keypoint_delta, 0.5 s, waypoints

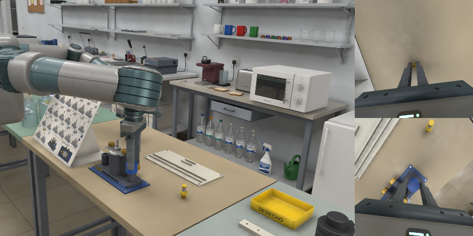R -134 500 1095, 0 100 0, -25 0 -97, 41. L -209 573 1547, -1 100 0, 74 0 67, 15. Base. Camera 590, 1 28 96, 100 -5 0

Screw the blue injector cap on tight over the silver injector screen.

R495500496541501448459500553 L500500500496500496504500504 B500500500
